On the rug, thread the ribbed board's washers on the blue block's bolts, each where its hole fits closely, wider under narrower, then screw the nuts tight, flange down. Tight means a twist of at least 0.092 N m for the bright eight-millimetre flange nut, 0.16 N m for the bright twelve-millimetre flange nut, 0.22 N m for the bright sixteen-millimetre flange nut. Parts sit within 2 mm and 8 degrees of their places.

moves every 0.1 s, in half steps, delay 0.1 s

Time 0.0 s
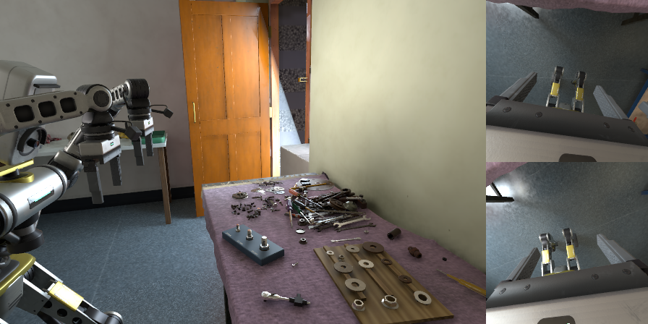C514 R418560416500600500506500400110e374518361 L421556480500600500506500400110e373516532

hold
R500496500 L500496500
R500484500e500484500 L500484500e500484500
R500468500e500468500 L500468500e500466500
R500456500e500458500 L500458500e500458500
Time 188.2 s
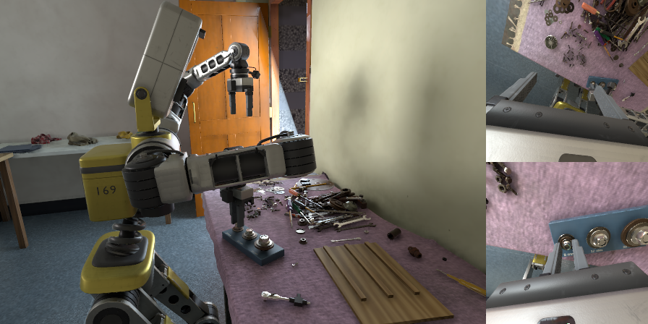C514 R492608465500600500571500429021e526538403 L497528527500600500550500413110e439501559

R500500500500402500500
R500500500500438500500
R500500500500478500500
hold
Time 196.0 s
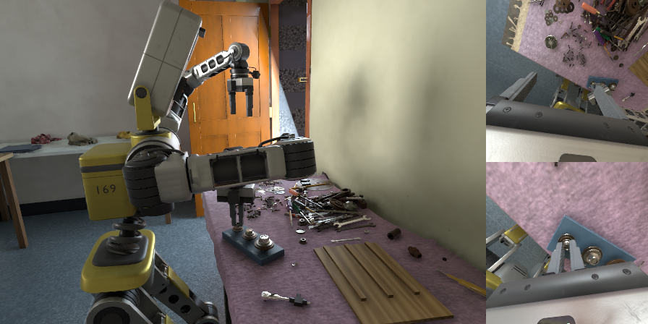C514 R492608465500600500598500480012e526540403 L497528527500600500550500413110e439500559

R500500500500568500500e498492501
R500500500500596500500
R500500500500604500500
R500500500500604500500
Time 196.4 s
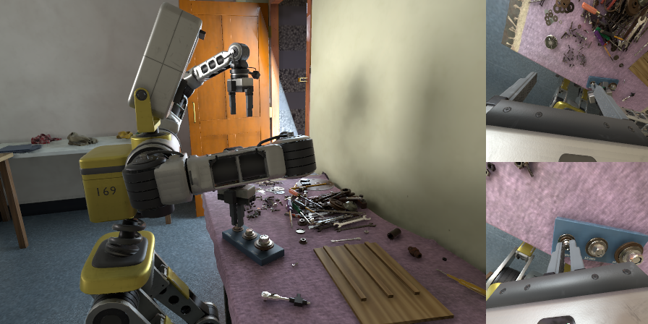C514 R492608465500600500580500441012e526539403 L497529527500600500550500413110e439501559

R500500500500606500500
R500500500500606500500
R500500500500606500500
R500500500500606500500
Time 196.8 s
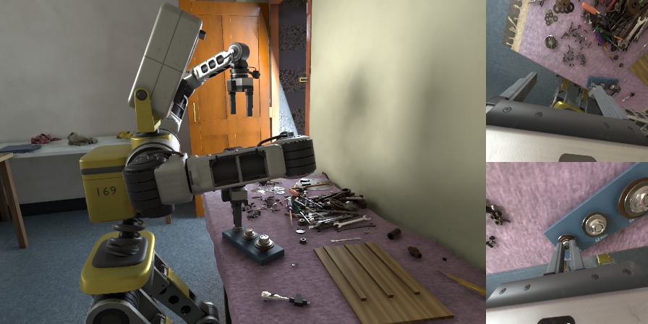C514 R492608465500600500513500401012e526539403 L497528527500600500550500413110e439501559

R500500500500606500500
R500500500500606500500e500492500
R500500500500606500500
R500500500500606500500
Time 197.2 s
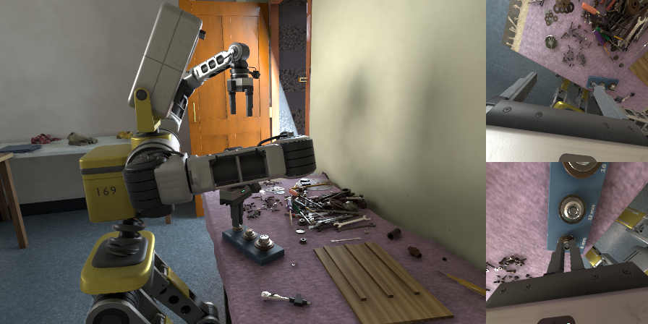C514 R492608465500600500446500416012e526538403 L497528527500600500550500413110e439501559

R500500500500606500500
R500500500500604500500
R500500500500604500500
R500500500500606500500
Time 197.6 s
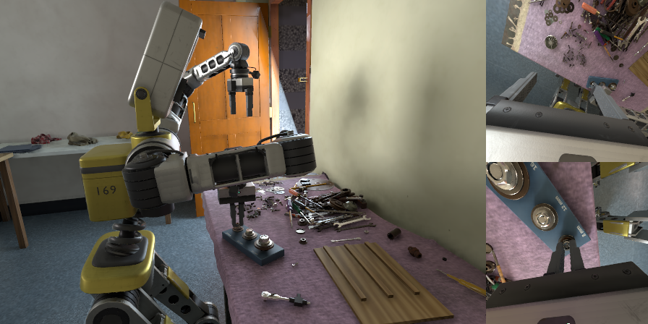C514 R492608465500600500400500491012e526538403 L497528527500600500550500413110e439501559

R500500500500606500500e499494503
R500500500500606500500
R500500500500606500500
R500500500500606500500
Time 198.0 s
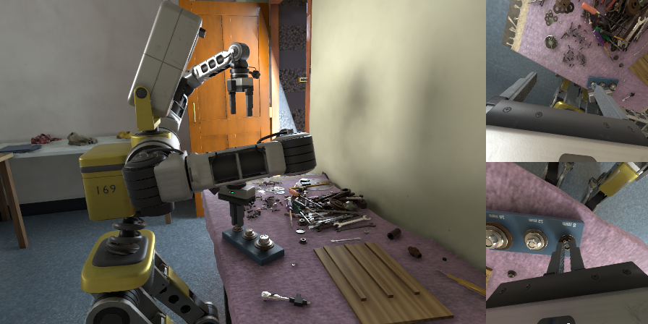C514 R492608465500600500424500565012e525537403 L497528527500600500550500413110e439500559

R500500500500606500500
R500500500500606500500e497488503
R500500500500606500500
R500500500500606500500
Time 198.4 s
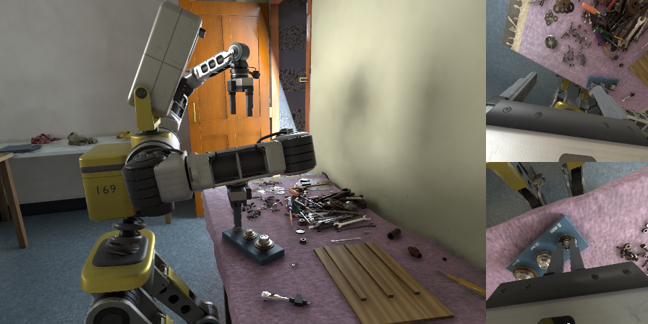C514 R492608465500600500495500600012e525536403 L497528527500600500550500413110e439501559

R500500500500606500500
R500500500500582500500
R500500500500538500500
hold
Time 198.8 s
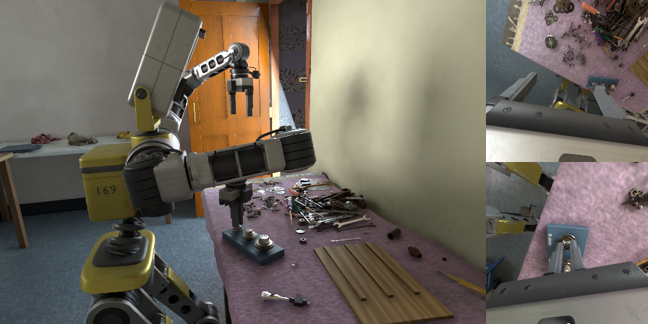C514 R492608465500600500563500577012e525535403 L497528527500600500550500413110e439501559

hold
R500500500500500500510
R500500500500500500509
R500500500500492500500
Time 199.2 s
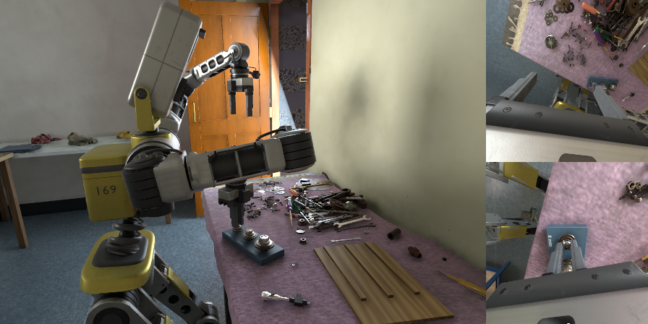C514 R492608465500600500566500575022e525535403 L497528527500600500550500413110e439501559

R500500500500456500500
R500500500500416500500
R500500500500398500500
R500500500500394500500
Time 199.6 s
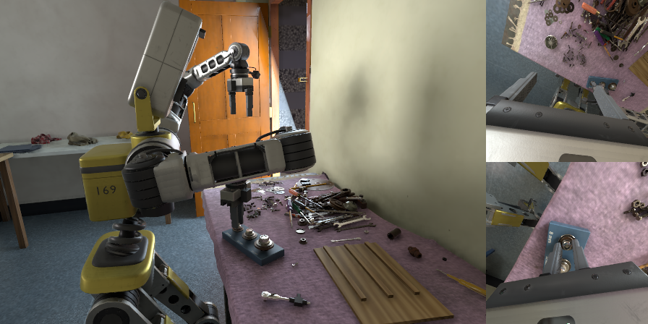C514 R492608465500600500538500592021e525536403 L497528527500600500550500413110e439501559

R500500500500394500500
R500500500500394500500
R500500500500394500500
R500500500500394500500
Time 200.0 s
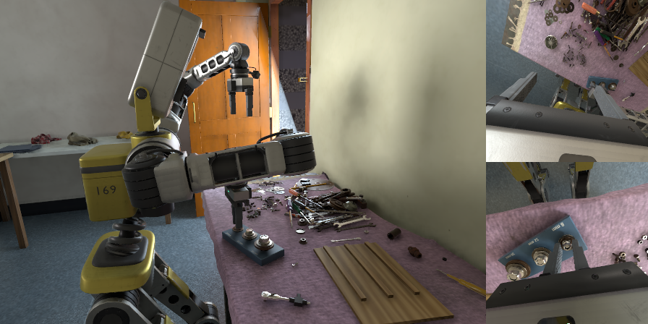C514 R492608465500600500460500592021e525537403 L497528527500600500550500413110e439501559

R500500500500394500500e499496503
R500500500500394500500
R500500500500394500500
R500500500500396500500
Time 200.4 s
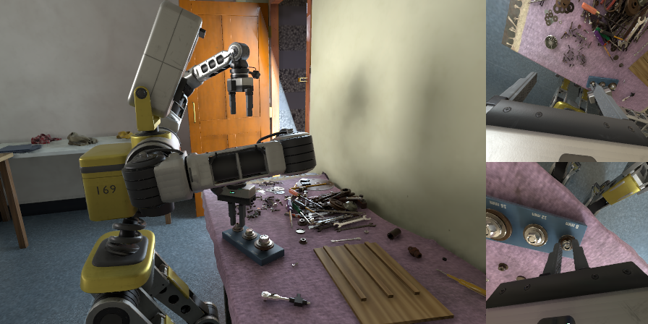C514 R492608465500600500406500534021e525537403 L497528527500600500550500413110e439501559

R500500500500396500500
R500500500500394500500
R500500500500394500500
R500500500500394500500
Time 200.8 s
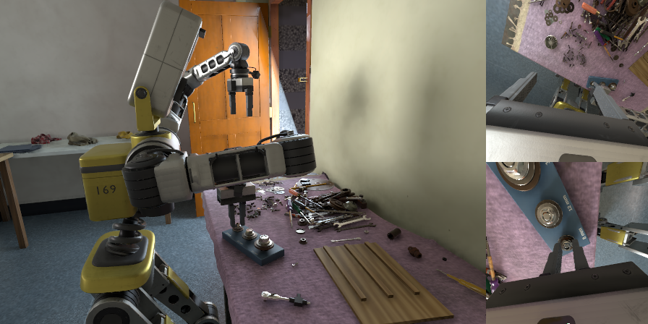C514 R492608465500600500406500466021e526538403 L497528527500600500550500413110e439501559

R500500500500394500500
R500500500500394500500
R500500500500394500500
R500500500500394500500e501496497
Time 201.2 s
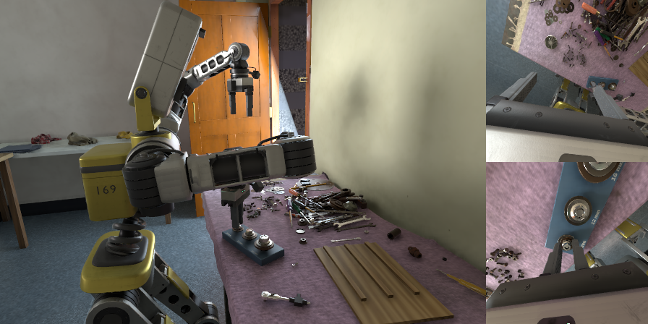C514 R492608465500600500469500405021e526539403 L497528527500600500550500413110e439501559

R500500500500394500500
R500500500498394501500
R500500500498396501500
R500500500500396500500
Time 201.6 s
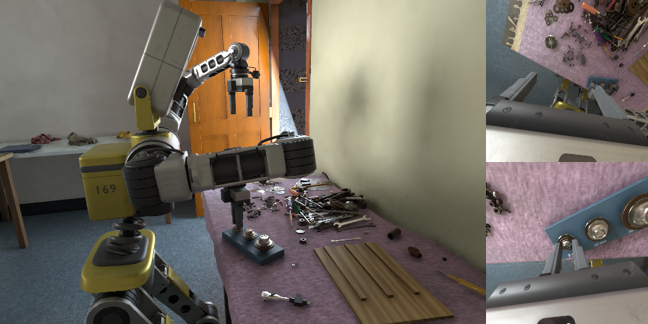C514 R492608465500600500548500412021e526539403 L497528527500600500550500413110e439500559

R500500500500394500500
R500500500500400500500
R500500500500438500500
R500500500
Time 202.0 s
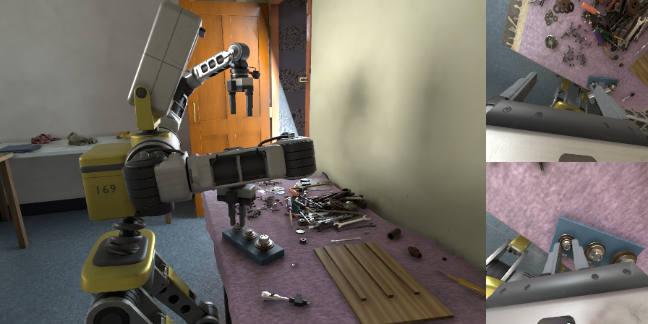C514 R492608465500600500593500463021e526539403 L497528527500600500550500413110e439500559

hold
R500500500500500500479
hold
hold
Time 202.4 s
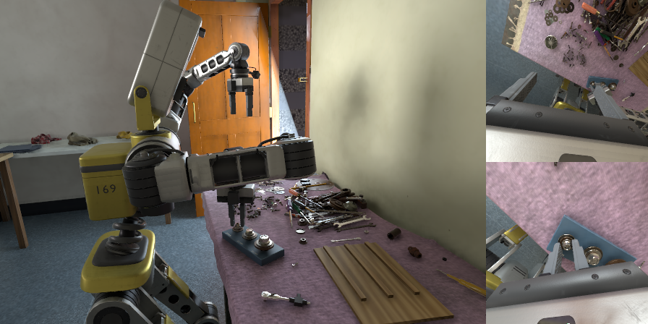C514 R492608465500600500598500480012e526539403 L497528527500600500550500413110e439500559

hold
R500500500500508500500
R500500500500546500500
R500500500500584500500e498492501
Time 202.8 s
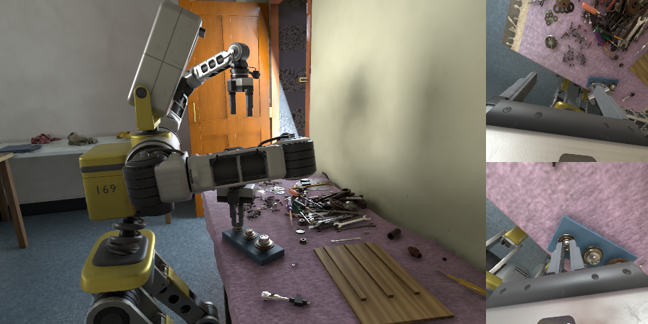C514 R492608465500600500598500478012e526539403 L497528527500600500550500413110e439500559

R500500500500602500500
R500500500500606500500
R500500500500606500500
R500500500500606500500
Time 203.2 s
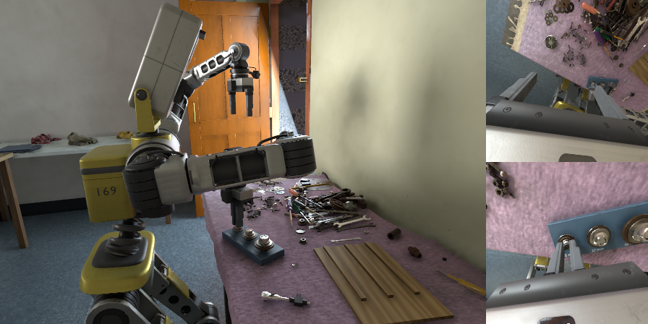C514 R492608465500600500551500414012e526538403 L497528527500600500550500413110e439501559

R500500500500606500500
R500500500500604500500
R500500500500606500500
R500500500500606500500
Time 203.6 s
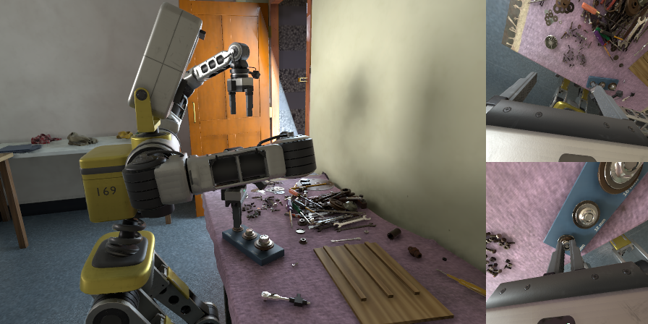C514 R492608465500600500473500404012e526539403 L497528527500600500550500413110e439501559

R500500500500606500500
R500500500500606500500
R500500500500606500500
R500500500500606500500e499492503
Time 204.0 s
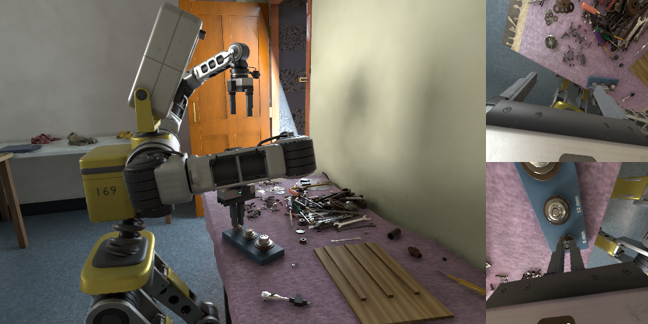C514 R492608465500600500412500453012e526539403 L497528527500600500550500413110e439501559

R500500500500606500500
R500500500500604500500
R500500500500604500500
R500500500500606500500
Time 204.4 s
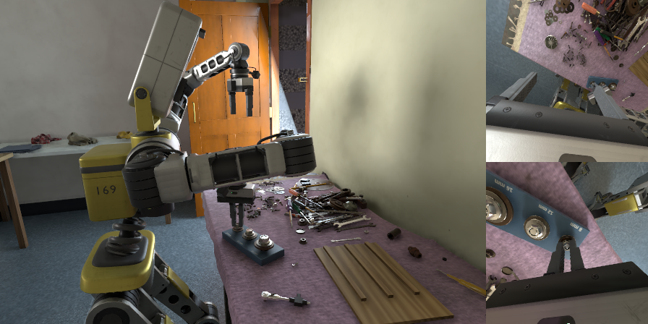C514 R492608465500600500405500530012e526538403 L497528527500600500550500413110e439501559

R500500500500606500500
R500500500500606500500e499494503
R500500500500606500500
R500500500500606500500
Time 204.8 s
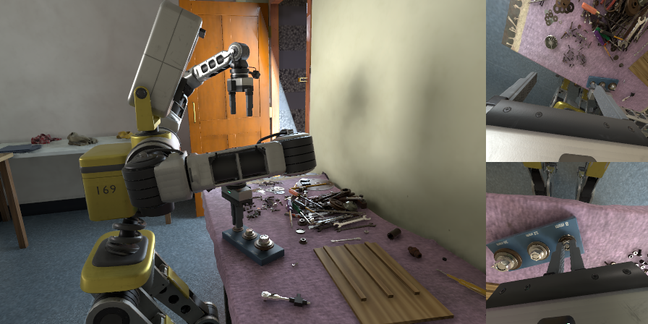C514 R492608465500600500456500590012e525537403 L497528527500600500550500413110e439501559

R500500500500606500500
R500500500500606500500
R500500500500606500500e497490503
R500500500500598500500
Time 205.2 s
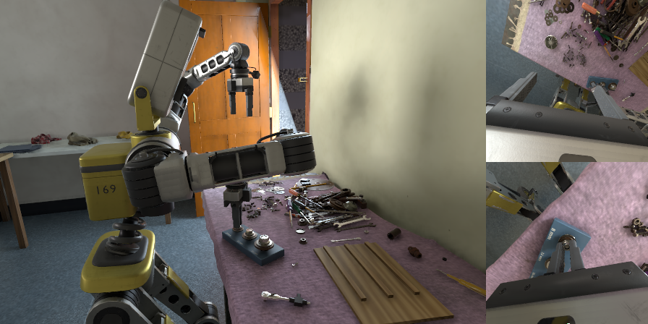C514 R492608465500600500535500594012e525537403 L497528527500600500550500413110e439501559

R500500500500560500500
R500500500500522500500
hold
hold
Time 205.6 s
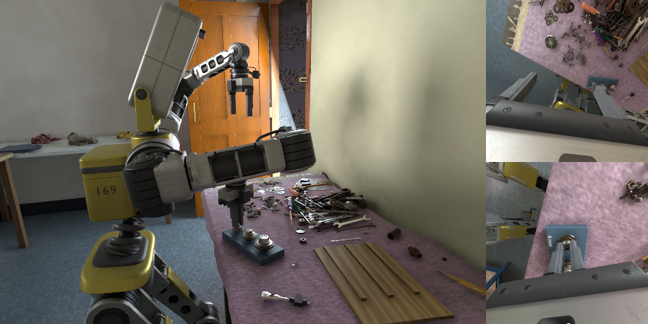C514 R492608465500600500567500575012e525536403 L497528527500600500550500413110e439501559

R500500500500498500510
R500500500500498500509
hold
hold
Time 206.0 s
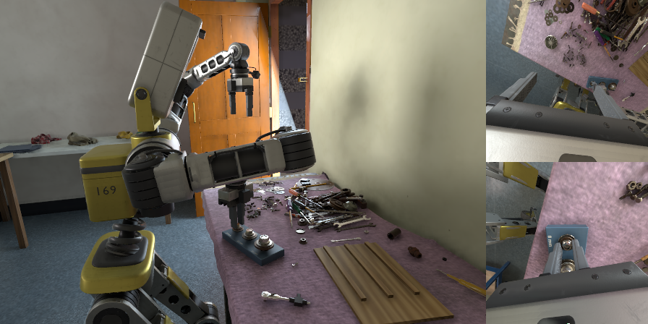C514 R492608465500600500566500575021e525536403 L497528527500600500550500413110e439501559

R500500500500494500500
R500500500500456500500
R500500500500416500500
R500500500500398500500
